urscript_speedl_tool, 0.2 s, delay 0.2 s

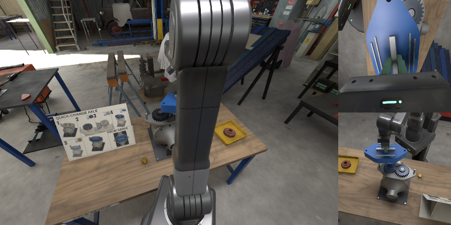R 80 383 578, 0 100 0, -52 0 85, 14. Camera 793, 0 67 75, 100 0 0

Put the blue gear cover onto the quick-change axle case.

speedl(in_tool([0.143, 0.087, 0.067, -0.01, -0.01, 0.41]), a=5)
rq_move(255)
